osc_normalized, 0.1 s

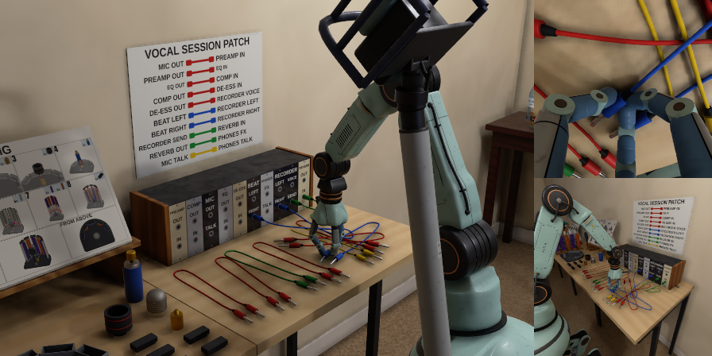R 364 -55 14, 0 0 -100, -88 -47 0, 7, tips 0 -16 146, 8 7 144, -3 7 141. Base. Camera -597 1187 782, 65 -68 -33, -72 -69 0

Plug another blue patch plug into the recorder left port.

[0.000, 0.000, 0.000, 0.000, 0.000, 0.000, 0.73, 0.000, 0.000, 0.000, 0.000, 0.000, 0.000, -0.009, -0.006, 0.005, 0.000, 0.000, 0.000]
